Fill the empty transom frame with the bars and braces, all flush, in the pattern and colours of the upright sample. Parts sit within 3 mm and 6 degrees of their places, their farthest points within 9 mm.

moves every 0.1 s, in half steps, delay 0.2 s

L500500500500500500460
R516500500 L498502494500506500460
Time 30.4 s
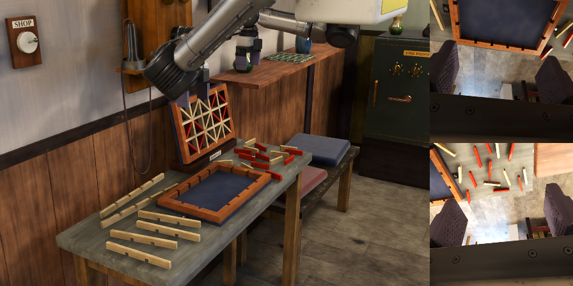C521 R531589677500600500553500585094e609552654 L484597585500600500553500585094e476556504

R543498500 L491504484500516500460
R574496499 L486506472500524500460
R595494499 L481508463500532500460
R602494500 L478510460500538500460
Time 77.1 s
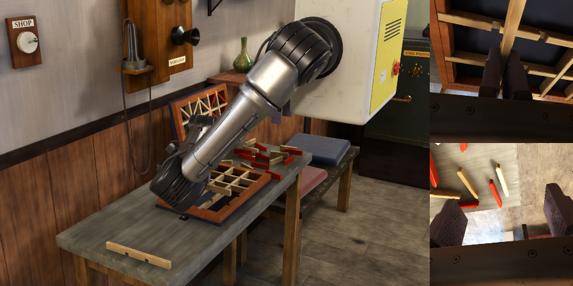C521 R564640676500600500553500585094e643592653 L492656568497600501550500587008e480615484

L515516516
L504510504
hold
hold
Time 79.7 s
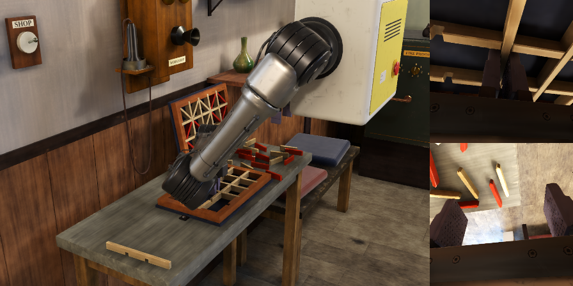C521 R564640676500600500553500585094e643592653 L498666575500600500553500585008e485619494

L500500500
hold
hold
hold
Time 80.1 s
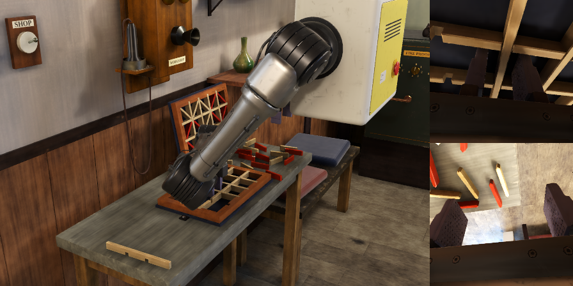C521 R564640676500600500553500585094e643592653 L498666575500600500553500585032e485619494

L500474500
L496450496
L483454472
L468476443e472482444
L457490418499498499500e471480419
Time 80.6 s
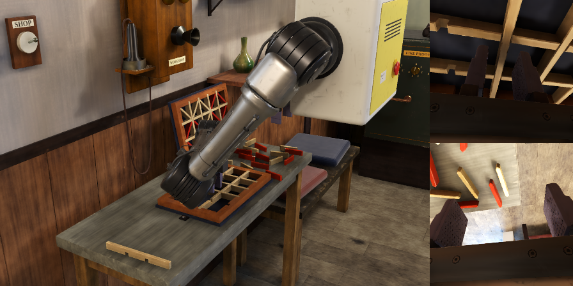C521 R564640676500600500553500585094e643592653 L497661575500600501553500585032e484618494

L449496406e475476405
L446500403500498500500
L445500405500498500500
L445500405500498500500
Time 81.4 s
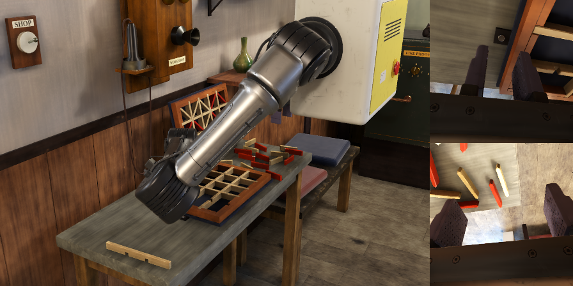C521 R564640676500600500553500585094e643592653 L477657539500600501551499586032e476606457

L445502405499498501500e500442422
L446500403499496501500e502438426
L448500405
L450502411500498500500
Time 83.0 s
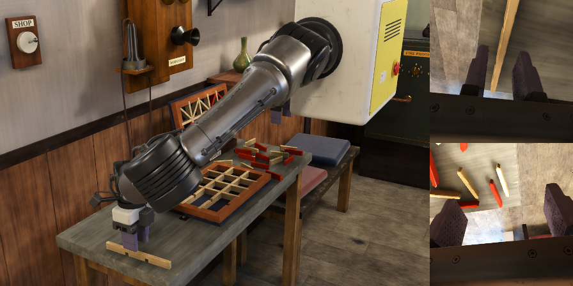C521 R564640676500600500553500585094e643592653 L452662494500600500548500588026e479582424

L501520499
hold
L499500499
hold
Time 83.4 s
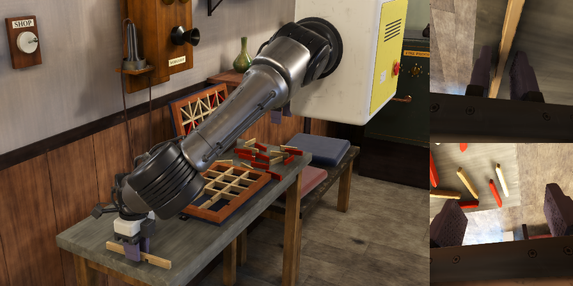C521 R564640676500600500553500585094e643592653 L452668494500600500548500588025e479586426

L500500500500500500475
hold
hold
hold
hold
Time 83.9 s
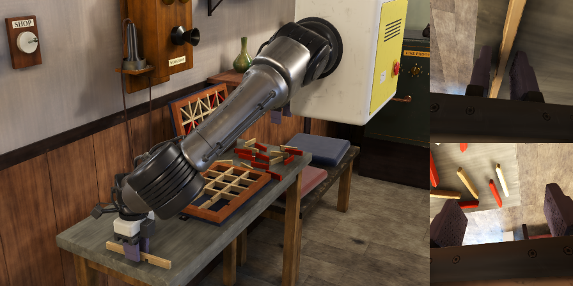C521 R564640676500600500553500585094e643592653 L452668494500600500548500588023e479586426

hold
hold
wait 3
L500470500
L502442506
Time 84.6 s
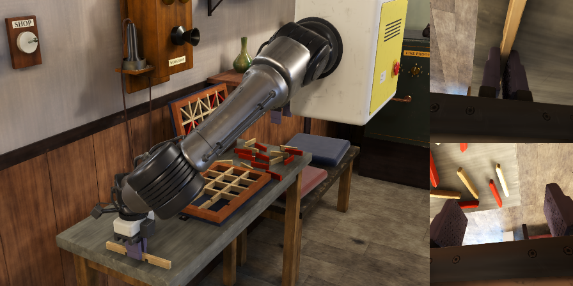C521 R564640676500600500553500585094e643592653 L452668494500600500548500588008e479586426

L511438525
L527456551500502500500
L543476579
L552488595501502501500
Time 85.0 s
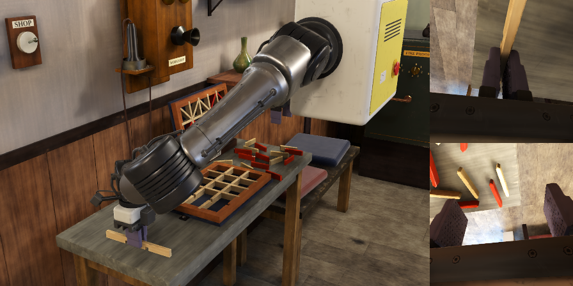C521 R564640676500600500553500585094e643592653 L453659496500600500548500588008e478582425

L556496600501502501500e486556569
L555500601501502501500e487556576
L555500601501502501500
L556500603501504501500
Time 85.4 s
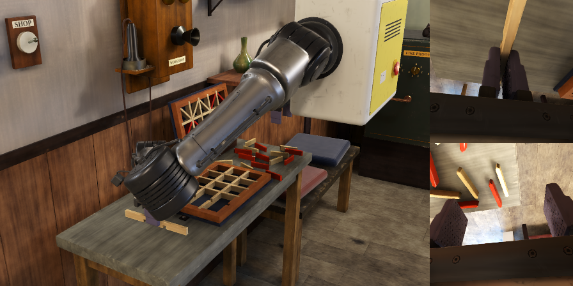C521 R564640676500600500553500585094e643592653 L463655515499600500549500587008e476592435

L558500601
L556500600
L554502600501502501500
L552504598
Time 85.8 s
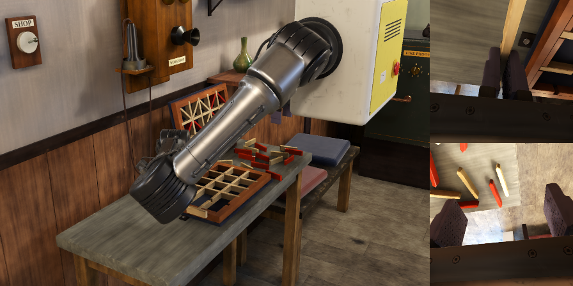C521 R564640676500600500553500585094e643592653 L475655536498600501551500586008e475604454

L549508585501502501500e512528589
L540514569
L524516543500502500500
L510516520
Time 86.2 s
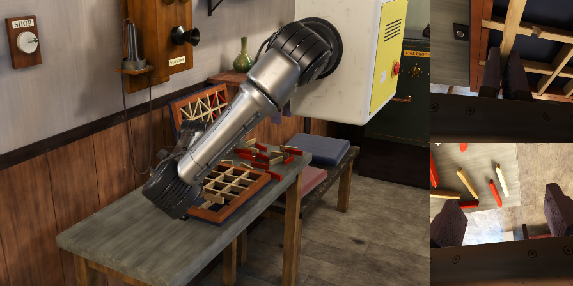C521 R564640676500600500553500585094e643592653 L486656557497600502552500586008e477613475

L502510506
hold
hold
L500500500
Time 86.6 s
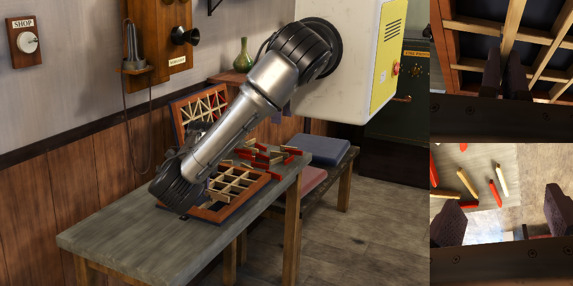C521 R564640676500600500553500585094e643592653 L489659563497600501552500585008e479615481

L500502500
L500508500
L501514499503502500500
L504510496
L507504493501500499500
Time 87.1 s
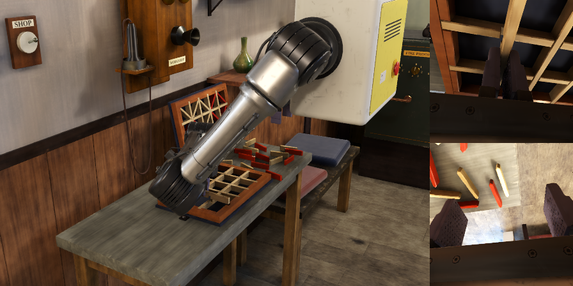C521 R564640676500600500553500585094e643592653 L489661563497600502552500585008e479615481

L509504495497500497500
L509510495495500494500
L506514498
L500516500
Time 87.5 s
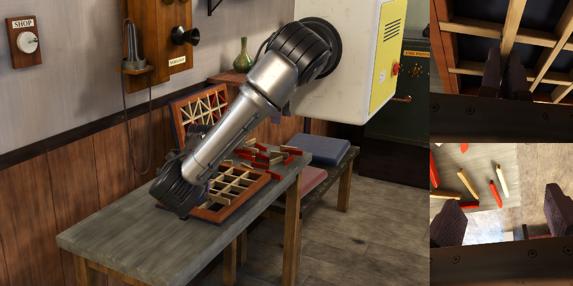C521 R564640677500600500553500585094e643592653 L490662562498600502553499585008e480615480

L500520500500500500500
L501524499500500500500
L503526495
L505524490
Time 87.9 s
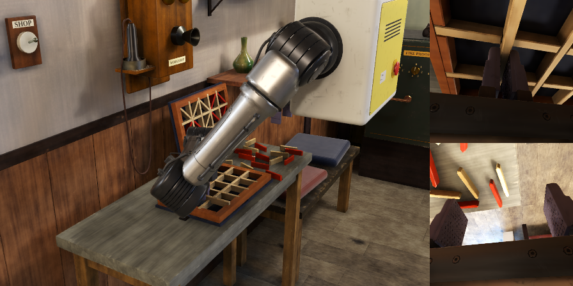C521 R564640676500600500553500585094e643592653 L490664562500600501553499585008e480616481

L503514495
L500504500
L500502500
hold
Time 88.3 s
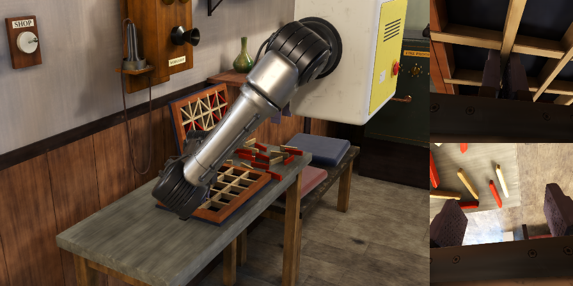C521 R564640677500600500553500585094e643592653 L490666562501600501552499585008e481616480

hold
L500502500500500500524
hold
hold
hold
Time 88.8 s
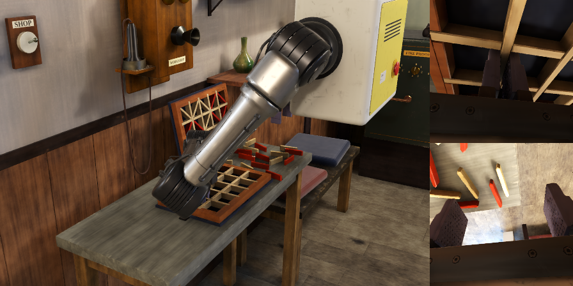C521 R564640676500600500553500585094e643592653 L490666562500600501552499585008e481616481

hold
hold
hold
hold
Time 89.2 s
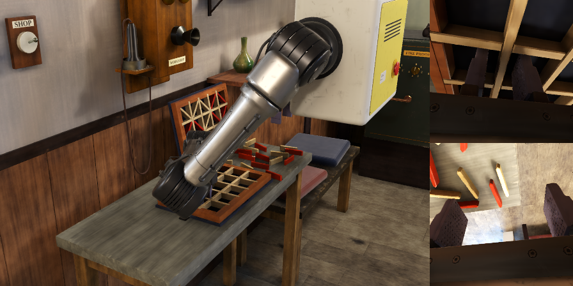C521 R564640676500600500553500585094e643592653 L490666562500600500552499585032e481616481

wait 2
R500516482500496500460 L500474500500500500540
R498536462500490500460 L500448497500500500540
R498554440500484500460 L498434483500500500540
R496562432500480500500 L497436463500500500540
R497564433500478500460 L494446433500500500540e478472439
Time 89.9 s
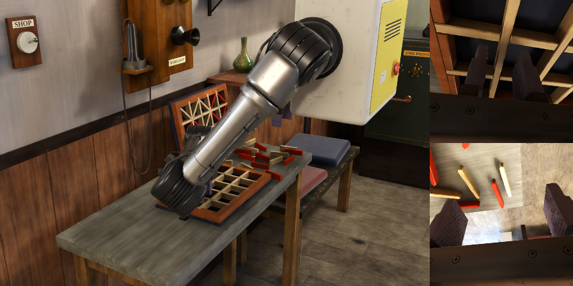C521 R564643673500600500550500587094e643594652 L490661562500600501552499585032e480615481

R498560440500478500460 L494458409500500500540
R498548459500484500460 L493468396499500499538
R500536476500490500460 L494476393
R501518492500496500467 L493480396
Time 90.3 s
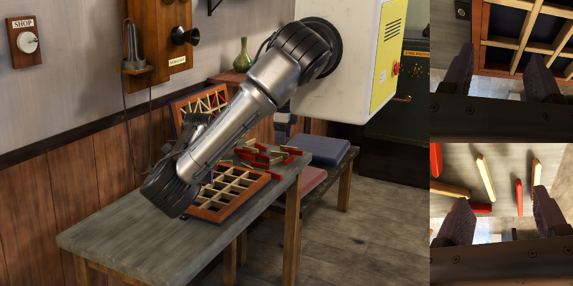C521 R564656659500600500536500593066e644599647 L489649550500600501553499585065e476610468

L493478396
L494478393
L492480395
L493480399
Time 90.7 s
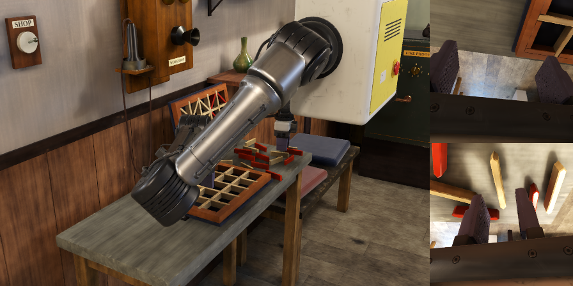C521 R563661656500600500532500595030e643601645 L487644527501600501553499585094e476601446

L493482407
L494486427
L496490450
L500494476
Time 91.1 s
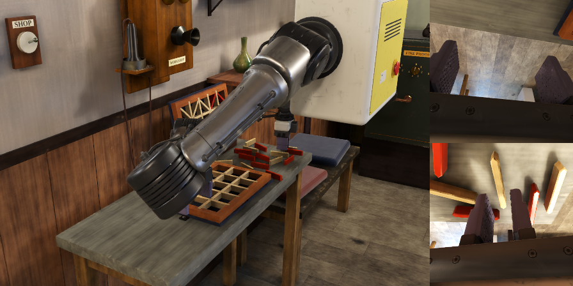C521 R563661656500600500532500595024e643601645 L486640505501600501552499585094e480583424

hold
hold
hold
R489514502500502500500
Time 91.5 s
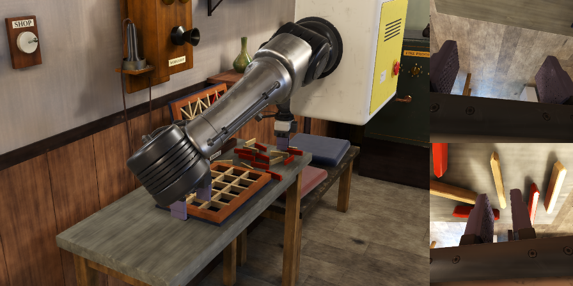C521 R563661656500600500532500595024e643601645 L486638499501600501552499585094e481576418

R480526504500504500500
R483530505500504500500
R494528502
R501518501
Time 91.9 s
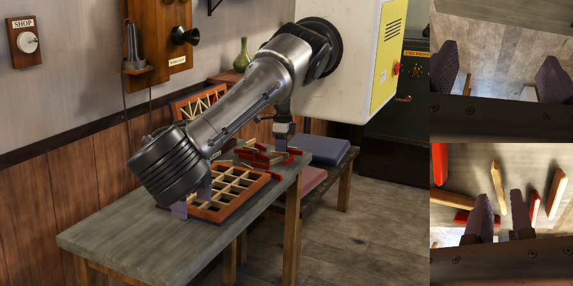C521 R561664657500600500533500594024e641604644 L486638499501600501552499585094e481576418

hold
hold
R499500499
hold
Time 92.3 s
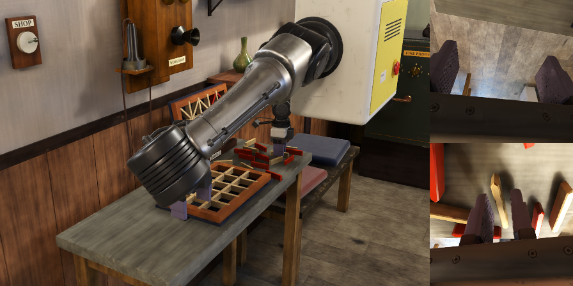C521 R561668657500600500534500594024e640606643 L486638499501600501552499585094e481576418

hold
R500500500500500500477
hold
hold
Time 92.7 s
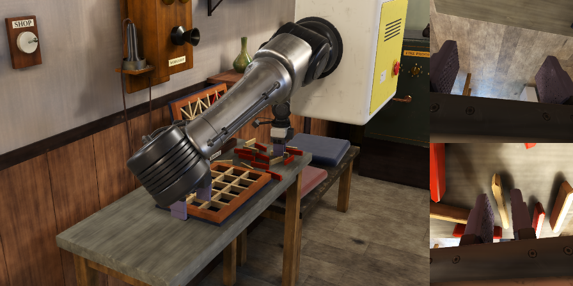C521 R561668657500600500534500594024e640606643 L486638499501600501552499585094e481576418

hold
hold
hold
hold
hold
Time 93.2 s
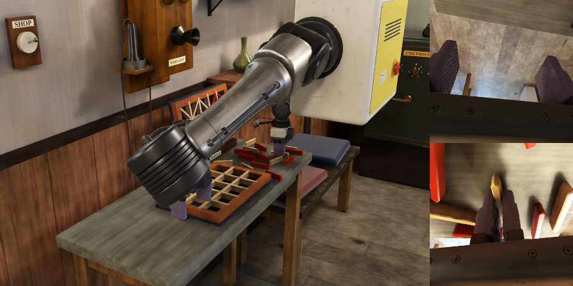C521 R561668657500600500534500594007e640606643 L486638499501600501552499585094e481576418

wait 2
R500470500
R497442497
R480442480500496500500
R457460458500492500500
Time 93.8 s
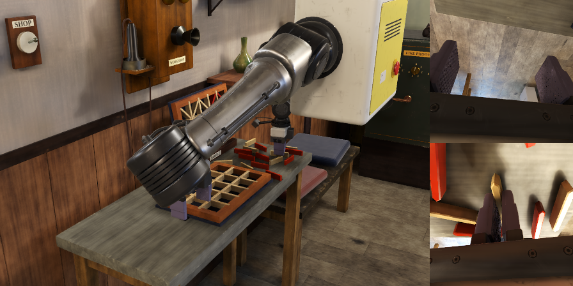C521 R561665657500600500534500594007e640605644 L486638499501600500552499585094e481576418

R436478431500488500500
R426490419500486500500
R422498415500484500500
R420500416499484501500
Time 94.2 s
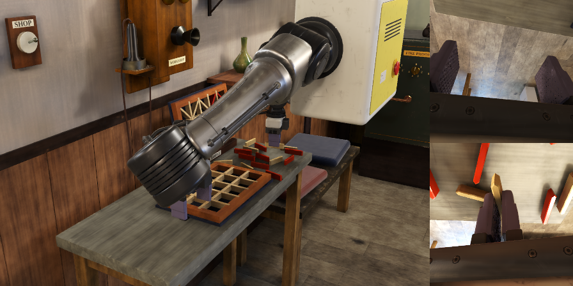C521 R553656649500600501529499596007e634607645 L486638499501600501552499585094e481576418

R420500416499486501500
R421500417500486500500
R420500416500484500500
R420500416500484500500
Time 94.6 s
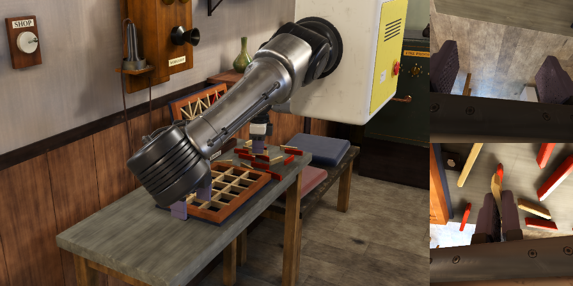C521 R536656631500600500518500598007e617618639 L486638499501600500552499585094e481576418

R421500417500486500500
R423500416500486500500
R423500416499486501500
R421500417499486501500
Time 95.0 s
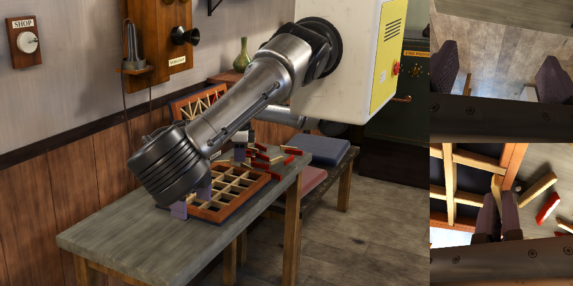C521 R519656613500600501507499600007e597624631 L486638499501600500552499585094e481576418

R421500417500486500500
R420498416500484500500
R422498415500484500500
R421500417499486501500
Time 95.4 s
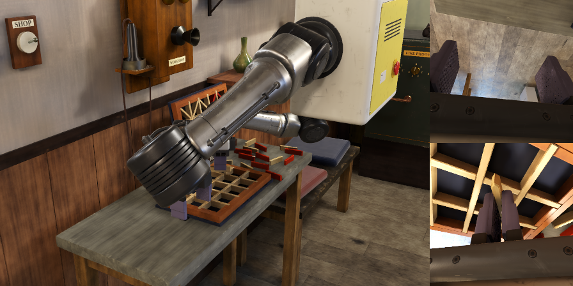C521 R502656595500600500497500600007e578626621 L486638499501600500552499585094e481576418

R421502417499486501500
R424502418500486500500
R432506427500486500500
R445512441499490501500
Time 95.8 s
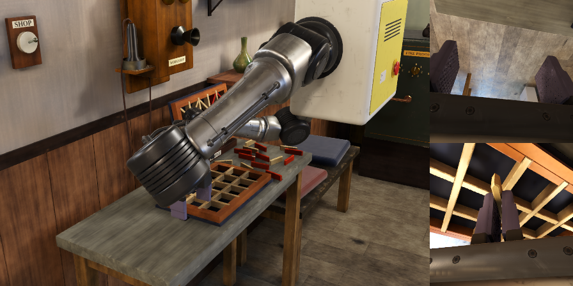C521 R485656577500600500486500599007e560623608 L486638499501600500552499585094e481576418

R467516465500494503500
R485516484501496501500
R496510496500498500500
hold
